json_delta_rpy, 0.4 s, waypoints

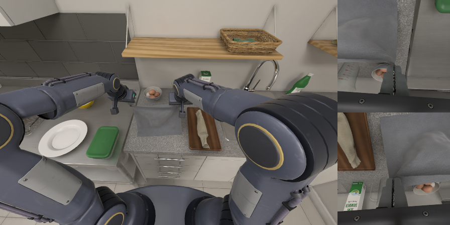R 518 -25 239, 47 5 -88, -10 100 0, 2. L 516 235 246, 47 -4 -88, 8 100 0, 1. Base. Head 3 48. Camera 51 5 695, 67 3 -74, 5 -100 0

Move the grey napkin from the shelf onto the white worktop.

{"right": {"position": {"x": 119.8, "y": 1.0, "z": -110.2}, "rotation": {"roll": 0.0, "pitch": -0.1, "yaw": 0.0}}, "left": {"position": {"x": 119.5, "y": 0.9, "z": -109.5}, "rotation": {"roll": 0.0, "pitch": -0.2, "yaw": 0.0}, "grip": 0.00}}
